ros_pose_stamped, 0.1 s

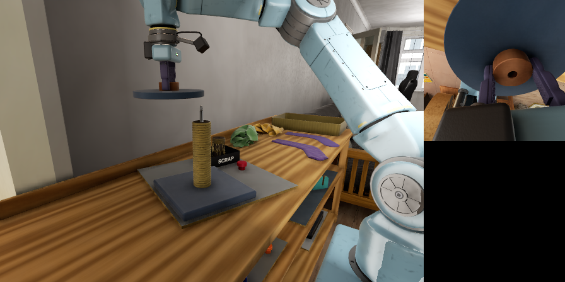R 554 103 345, 0 0 -100, 51 -86 0, 46. Camera 127 489 361, 58 -77 -26, -80 -60 0
pose: {position: {x: 0.5543, y: 0.1034, z: 0.3454}, orientation: {x: 0.964, y: 0.267, z: -0.001, w: 0.002}}
gripper: {position: 0.0457}

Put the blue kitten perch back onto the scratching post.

pose: {position: {x: 0.5501, y: 0.0402, z: 0.3500}, orientation: {x: 0.964, y: 0.267, z: -0.002, w: 0.003}}
gripper: {position: 0.0361}
